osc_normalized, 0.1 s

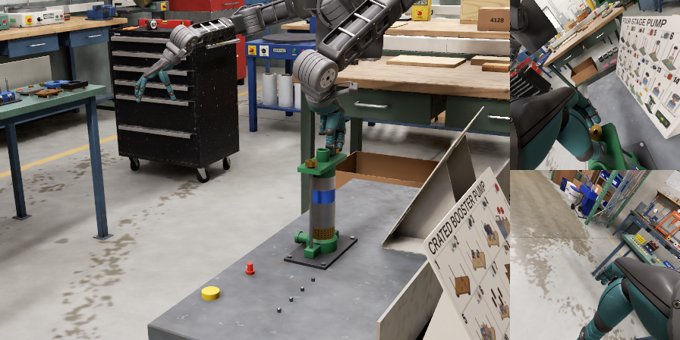R 612 -174 207, 0 0 -100, 100 0 0, 96, tips 15 -12 123, 21 106 124, 4 106 125, -13 107 122. L 119 618 235, 0 0 -100, 37 93 0, 33, tips 16 -23 124, 24 -71 125, 6 -71 125, -10 -40 66. Base. Camera 336 2137 663, -2 -95 -30, -100 3 -2

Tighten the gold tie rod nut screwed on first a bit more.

[0.000, 0.000, 0.000, 0.000, 0.000, 0.000, -1.00, 0.000, 0.000, 0.000, 0.000, 0.000, 0.000, 0.000, 0.000, 0.000, 0.000, 0.000, 0.000, 0.000, 0.000, 0.000, -0.006, 0.001, 0.008, 0.31, 0.000, 0.000, 0.000, 0.000, 0.000, 0.000, 0.000, 0.000, 0.000, 0.000, 0.000, 0.000, 0.000, 0.000, 0.000]
